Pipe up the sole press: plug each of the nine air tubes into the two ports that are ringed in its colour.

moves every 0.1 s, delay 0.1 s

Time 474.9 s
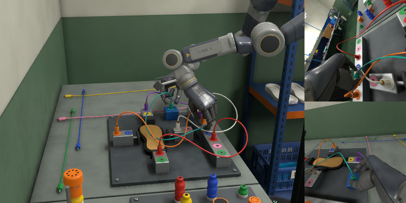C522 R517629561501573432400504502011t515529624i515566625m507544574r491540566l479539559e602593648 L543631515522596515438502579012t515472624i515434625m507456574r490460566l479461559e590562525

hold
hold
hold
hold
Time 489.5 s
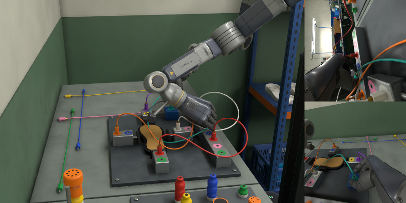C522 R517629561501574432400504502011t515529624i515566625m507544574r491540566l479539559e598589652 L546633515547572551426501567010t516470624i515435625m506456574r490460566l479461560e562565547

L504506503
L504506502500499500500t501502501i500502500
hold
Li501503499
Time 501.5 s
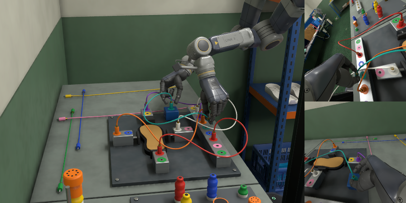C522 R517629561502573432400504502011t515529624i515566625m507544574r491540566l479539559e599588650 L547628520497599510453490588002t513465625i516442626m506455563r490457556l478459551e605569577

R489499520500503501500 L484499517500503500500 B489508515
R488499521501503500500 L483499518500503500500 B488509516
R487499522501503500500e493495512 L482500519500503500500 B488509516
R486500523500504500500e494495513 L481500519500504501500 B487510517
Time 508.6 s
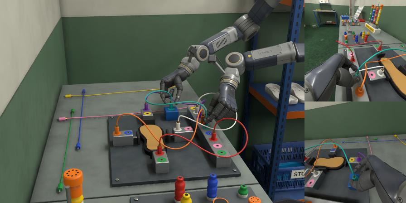C522 R517629560502573432400504502011t515529624i515566625m507544574r491540566l479539559e602575644 L546629520439578484475501597001t514465625i518443627m506455563r490457556l478459551e647576551

hold
hold
hold
hold
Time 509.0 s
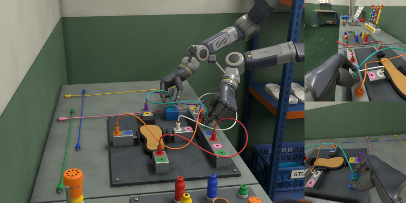C522 R517629560502573432400504502011t515529624i515566625m507544574r491540566l479539559e602575644 L546629520439578484475501597001t514465625i516443626m506455563r490457556l478459551e647576551

L502502499500500499500t504474490i505525489
L501504499500500498500t505468486i506531484
L501505498t505467485
L502506498i506532483
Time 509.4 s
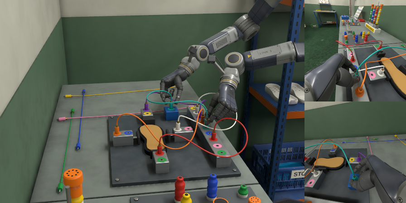C522 R517628560502573432400504502011t515529624i515566625m507544574r491540566l479539559e602575644 L546630520440579484475502597001t514465625i516443626m506455563r490457556l478459551e647575551

L503507498i506532483
L503508498t504468485
Lt503468485
hold
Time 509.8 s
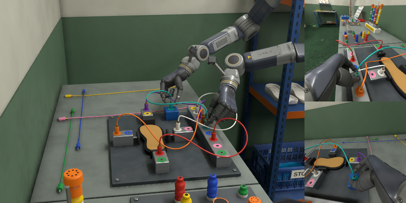C522 R517628560502573432400504502011t515529624i515566625m507544574r491540566l479539559e602575643 L546630520440578483475502597000t515464625i516443626m506455563r490457556l478459551e647576551

hold
L501506498t504463481i508537478
L501505498t505461479i508538477
L502505499t505460479
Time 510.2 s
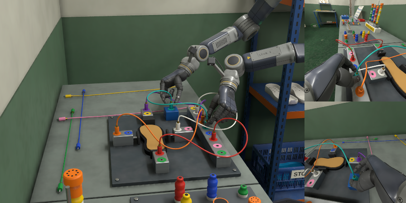C522 R517629560502573432400504502011t515529624i515566625m507544574r491540566l479539559e601575643 L546631520440579484475502597000t515464625i516443626m506455563r490457556l478459551e646576551

hold
L502505498i508539477
L502505498
hold
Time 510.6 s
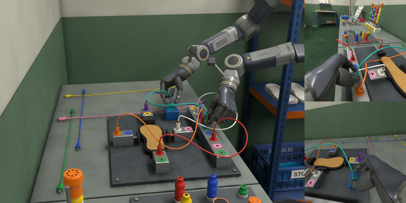C522 R517628560502573432400504502011t515529624i515566625m507544574r491540566l479539559e602575644 L546631520440578484475502597000t515464625i516443626m506455563r490457556l478459551e646576551

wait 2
R501500499 L502503498t505462480i507537478
R502501499 L502501499500500500500t503476489i504524488m500500502r500501502l501501503
R502500499 L502500499t500496497i500503497m500501507r500501505
R502496501 L504497499t500507500i499493499m500501510r500502509l501502507e502498503
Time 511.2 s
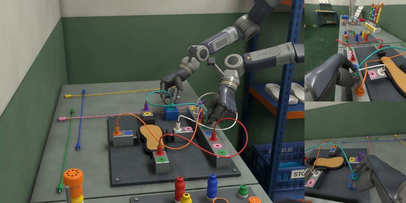C522 R517629560502573432400504502011t515529624i515566625m507544574r491540566l479539559e602575643 L546631520440578484475502597000t515464625i517443626m506455563r490457556l478459551e646576551

R502485510 L512487501t500507500i498491499r500502507l500501504e512499506
R502474518 L519474504t500507500i498491500m500500505e521502507
R502465516 L517463504t500503500i499496500r500500502l500500502e519500508
R503459508 L511456502i500500501r500500501e511495510
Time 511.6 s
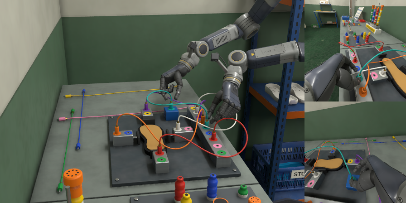C522 R517623564501573432400504502011t515529624i515566625m507544574r491540566l479539559e603574647 L550626521440578484475501597011t515471624i515435625m507456573r490460565l478461557e652576553

R501457503 L505452500t500499500e504491513
R500460500 L501453499l501500501e499490513
R500475499 L500471499e498493508
L501490499
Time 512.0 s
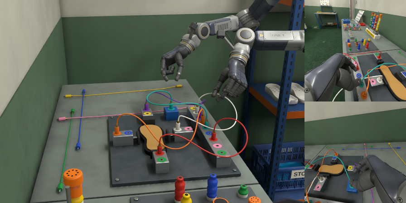C522 R517606567501574432400504502011t515529624i515566625m507544574r491540566l479539559e603570652 L553606521440579484476501597012t515472624i515434626m507456574r490460566l478461559e655573558

hold
hold
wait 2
L500500500
hold
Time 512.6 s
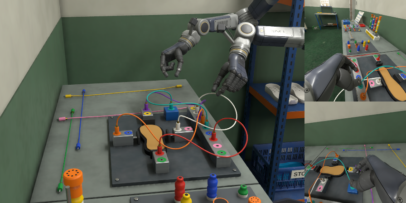C522 R517604567502573432400504502011t515529624i515566625m507544574r491540566l479539559e602569653 L553603521440579483475502597012t515472624i515434626m507456574r490460566l479461559e655572558

hold
R502499499
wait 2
R501497499 L501497499
R501490499e498490500 L501491499e499491500
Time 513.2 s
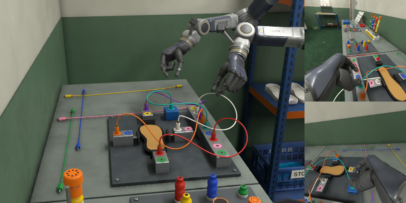C522 R517604567502573432400504502011t515529624i515566625m507544574r491540566l479539559e602570652 L552603522440578483475502597012t515472624i515434626m507456574r490460566l479461559e655572558

R501483499e499482500 L502484499e499483500
R502482500e499480500 L502482500e500480500
R502487500e500486500 L502486500e499486500
R501493499 Le499493500
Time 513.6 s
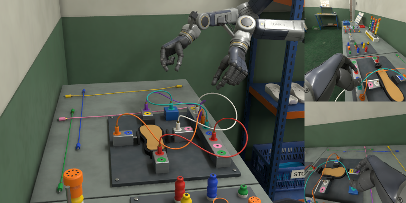C522 R517597567502573432400504502011t515529624i515566625m507544574r491540566l479539559e602564653 L552597522440578483475502597012t515472624i515434626m507456574r490460566l479461559e655567559

R501498499
hold
L501499499
hold
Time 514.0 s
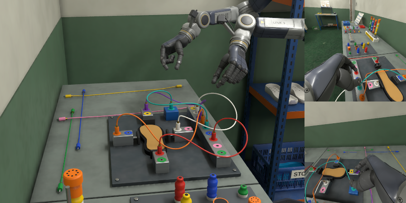C522 R517596567502573432400504502011t515529624i515566625m507544574r491540566l479539559e602562653 L552596522440579483475502597012t515472624i515434626m507456574r490460566l479461559e655565559

B501500499
B505500493
B513501482
B522501470
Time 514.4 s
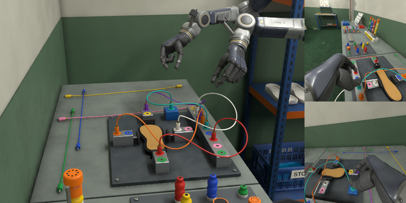C522 R516596568500573432400504503011t515529624i515566625m507544574r491540566l479539559e602562653 L551596523440578484477502597012t515472624i515434626m507456574r490460566l479461559e654565558

B531501459
B538500449
B544500440
B549500433
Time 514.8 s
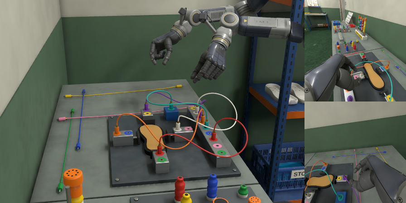C522 R504596584491574433401504517011t515529624i515566625m507544574r491540566l479539559e601562656 L532596534438578493490502600012t515472624i515434626m507456574r490460566l479461559e641565556

B553500428
B555500425
B555500423
B555499424
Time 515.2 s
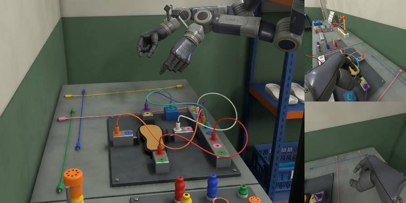C522 R489596614477574436408504538011t515529624i515566625m507544574r491540566l479539559e600562662 L506596559438579506512502599012t515472624i515434626m507456574r490460566l479461559e618565556

B554499427
B550500432
B545500437
L502499498500500501500 B540500445
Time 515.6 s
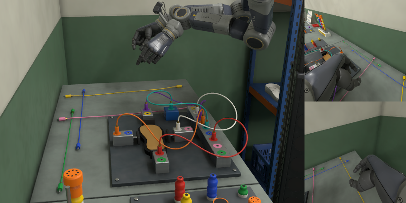C522 R482597645464573443418504557011t515529624i515566625m507544574r491540566l479539559e601562668 L486596588441579520534502594012t515472624i515434626m507456574r490460566l479461559e594565561

B533501455
B525501466
B517501477
B508500489
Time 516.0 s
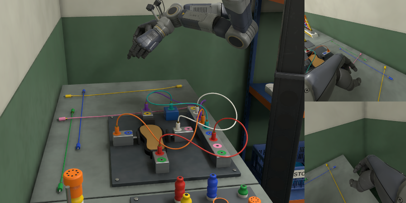C522 R481596665456573448427504568011t515529624i515566625m507544574r491540566l479539559e602562672 L477596608444578527546502589012t515472624i515434626m507456574r490460566l479461559e579565567

hold
hold
hold
hold
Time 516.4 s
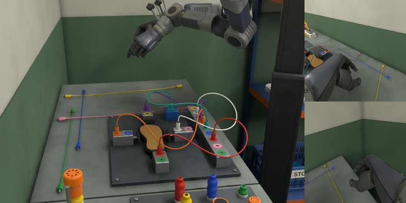C522 R482596665456573448427504568011t515529624i515566625m507544574r491540566l479539559e602562672 L478596608444578528546502589012t515472624i515434626m507456574r490460566l479461559e578565567

hold
hold
L500499499
L499497499500501500500
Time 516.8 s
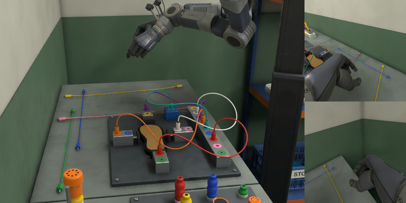C522 R481596666456573448427504568011t515529624i515566625m507544574r491540566l479539559e602562672 L477596608444578527546502589012t515472624i515434626m507456574r490460566l479461559e578565567

L495494501500503500500
R501499498 L490492502499504500500e490501503
L486491503499504499500e486503503
L483490503499505499500e485502504
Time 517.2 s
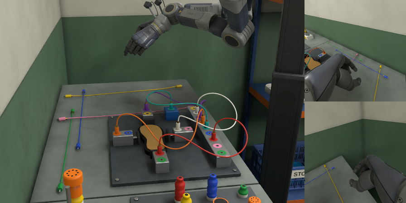C522 R481596665456573448427504568011t515529624i515566625m507544574r491540566l479539559e602562672 L474594610446579529550503586012t515472624i515434626m507456574r490460566l479461559e576565568

L481487504498507500500e484502504
L478484504497509501500e481502503
L475482503497510501500e478502503
L473479502496511502500e476502502
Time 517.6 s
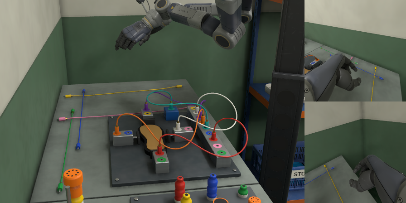C522 R481596666456573448427504568011t515529624i515566625m507544574r491540566l479539559e602562672 L465588612449580532560506580012t515472624i515434626m507456574r490460566l479461559e569566569

L472478501494512503500e474503501
L470477500493512503500e472503499
L469476498492513504500e470503498
L468475496490515505500e469503495
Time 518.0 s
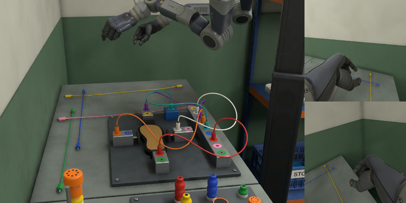C522 R481596665456573448427504568011t515529624i515566625m507544574r491540566l479539559e602562672 L450577613453582533574517565012t515472624i515434626m507456574r490460566l479461559e554567569

L469474494488515506500e468503492
L470474491487516507500e467503489
L470476489485516507500e467503486
L471478487483516508500e467503484
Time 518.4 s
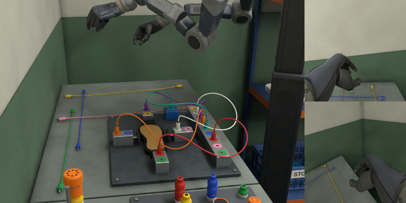C522 R481596665456573449427504568011t515529624i515566625m507544574r491540566l479539559e602562672 L438568610453584528584533544012t515472624i515434626m507456574r490460566l479461559e544569566

L473480485481516509500e468503481
L475483483479516509500e470503478
L477486481477516508500e471502475
L479490480476515508500e473501473
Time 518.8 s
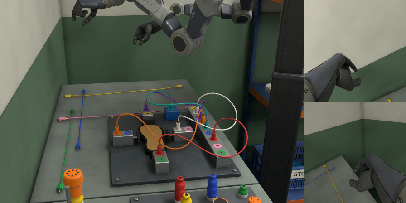C522 R481596665456573448427504568011t515529624i515566625m507544574r491540566l479539559e602562672 L424559602447584511585553505012t515472624i515434626m507456574r490460566l479461559e527570555

L481494480476515509500e476501471
L483498482477515508500e479501469
L485502483478515507500e480500468
L486507484479515507500e483500468
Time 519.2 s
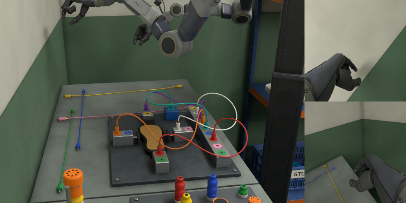C522 R481596665456573448427504568011t515529624i515566625m507544574r491540566l479539559e602562672 L416558594439579494575556466012t515472624i515434626m507456574r490460566l479461559e518570541

L488513484480514506500e486500467
L490518484482513504500e488499467
L492522483483512503500e491498467
L494524481484511502500e494497468
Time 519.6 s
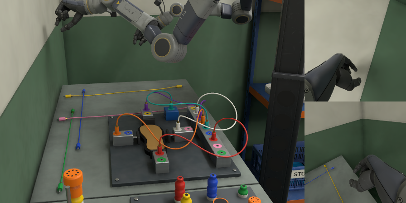C522 R481596665456573448427504568011t515529624i515566625m507544574r491540566l479539559e602562672 L411564588432572486564548440012t515472624i515434626m507456574r490460566l479461559e514571530

L496527480486511501500e496497469
L498529479487510501500e498498470
L500530478488508500500e500498472
L502530477489507499500e501497474
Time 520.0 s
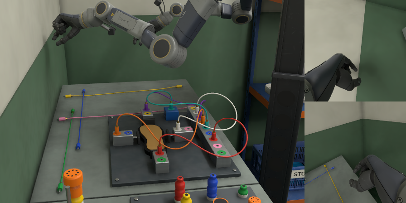C522 R481596665456573448427504568011t515529624i515566625m507544574r491540566l479539559e602562672 L409576579429568482552534422012t515472624i515434626m507456574r490460566l479461559e513570516

L503529477490507499500e502497476
L504528478491506498500e503497478
L505526479493505498500e503497481
L506523481494505498500e504497483
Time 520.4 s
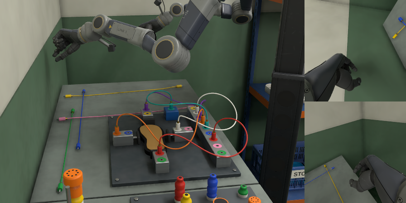C522 R481596665456573448427504568011t515529624i515566625m507544574r491540566l479539559e602562672 L411589569428566479545521413012t515472624i515434626m507456574r490460566l479461559e515569506

L506521483495504498500e503498486
L505518485495503498500e502498489
L505514487496502499500e502498491
L504510490498501499500
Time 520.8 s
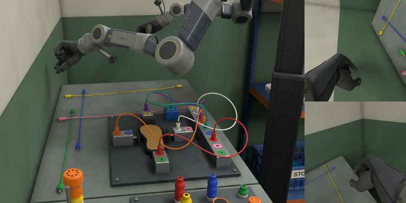C522 R481596665456573449427504568011t515529624i515566625m507544574r491540566l479539559e602562672 L413598562429566478540513409012t515472624i515434626m507456574r490460566l479461559e517569499

L504507493499501499500
L502504496
hold
hold
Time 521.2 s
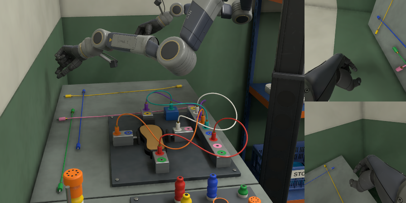C522 R481596665456574449427504568011t515529624i515566625m507544574r491540566l479539559e602562672 L414601560429567477539511409012t515472624i515434626m507456574r490460566l479461559e518568497

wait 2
L502498499
hold
L502499500
hold
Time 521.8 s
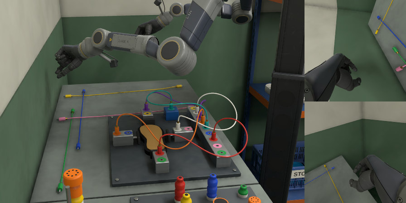C522 R481596665456574449427504568011t515529624i515566625m507544574r491540566l479539559e602562672 L414601560429567477539511409012t515472624i515434626m507456574r490460566l479461559e519568497

hold
R501499499501500499500
R498499497505503495500
R495499495510506491500
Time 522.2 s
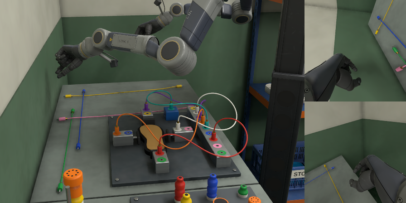C522 R481596665456574449427504568011t515529624i515566625m507544574r491540566l479539559e602562672 L414601560429567477539511409012t515472624i515434626m507456574r490460566l479461559e519568497

R497499491513508490500
R501499488513509489500
R506499485513509488500
R510500482512508488500 L501500499499500500500
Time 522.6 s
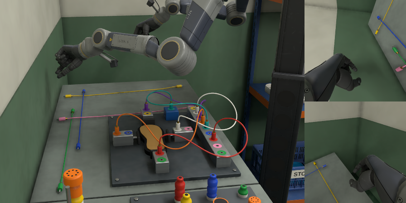C522 R480597663464587467435502576011t515529624i515566625m507544574r491540566l479539559e594564671 L414601560429567477539511409012t515472624i515434626m507456574r490460566l479461559e519569497

R513500479511508488500e474497500
R516501476511508487500
R519502473511508486500 L501500500
R522502470511508486500
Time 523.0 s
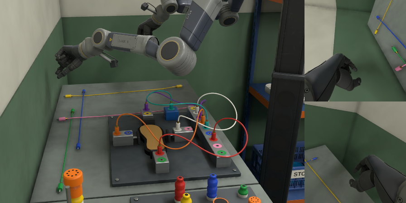C522 R486597655477597487446498584011t515529624i515566625m507544574r491540566l479539559e584564669 L414601560429567477539510409012t515472624i515434626m507456574r490460566l479461559e518569497

R525502467510508485500e467498489 L501501499
R526503466509507485500e467499486 L502501499
R523504471507506488500e473501485 L502501500
R519504475505504491500e477497489 L501501500
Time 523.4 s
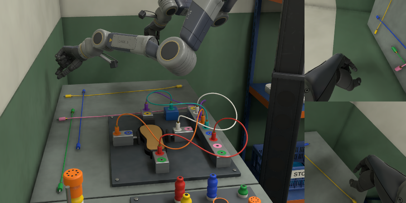C522 R497598642497600504456495589011t515529624i515566625m507544574r491540566l479539559e570564664 L414602560429567477539510409012t515472624i515434626m507456574r490460566l479461559e519569497

R516503477503503492500e464472506
R517504477503504491500e444440517 L501500500
R522505472505506489500e431427502 L501502500
R528506464507507486500e433437475 L501504500
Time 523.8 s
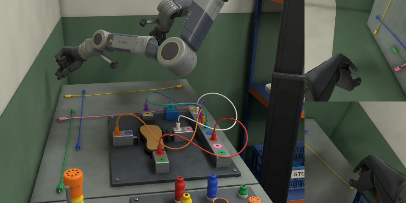C522 R506600630512599512461493592011t515529624i515566625m507544574r491540566l479539559e546544664 L414602560429566477539510409012t515472624i515434626m507456574r490460566l479461559e519569497

R531506458506508486500e446457457 L502505499
R531507456505508487500e461476450 L502505499
R531510456504507487500e472489448 L502507500
R530513457504506488500e480497447 L502509501
